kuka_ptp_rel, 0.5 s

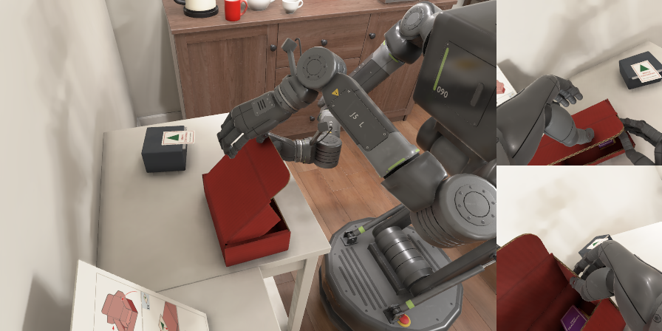R joints 33 21 -58 103 -54 -74 156, 575 -91 886, 92 36 -13, 38 -90 22, 0, tips 19 41 122, 21 55 124, 1 51 125, -12 47 119, -28 52 109. L joints 84 16 -63 91 44 -84 70, 590 -26 998, 9 -27 -96, -100 -2 -9, 56, tips 15 -12 125, 21 -82 126, 4 -82 125, -12 -84 121, -27 -85 109. Torso joints 234. Base. Camera 736 518 1444, -20 -71 -68, -96 27 0

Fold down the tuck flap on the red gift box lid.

R: PTP_REL {A1 -0.03, A2 -0.01, A3 0.02, A4 -0.05, A5 -0.02, A6 0.04, A7 0.03}
L: PTP_REL {A1 -1.03, A2 0.24, A3 -3.86, A4 3.18, A5 -2.16, A6 -1.79, A7 2.55}
L: GRIP(57.3)
L: SET_thumb({thumb_x 0.0, thumb_y 1.0, thumb_z -0.1})
